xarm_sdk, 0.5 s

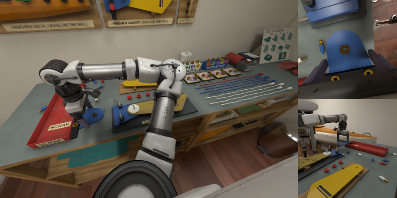R 597 168 85, 0 0 -100, -100 1 0, 103. Base. Camera 248 -23 474, 68 -20 -71, -29 -96 0
arm.set_servo_cartesian([597.1, 167.7, 85.2, -179.9, -0.2, -90.5])
arm.set_gripper_position(796)
base.move(0.0, 0.0, 0.0)

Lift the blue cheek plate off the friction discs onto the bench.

arm.set_servo_cartesian([597.0, 174.7, 16.1, -179.8, 0.1, -90.4])
arm.set_gripper_position(719)
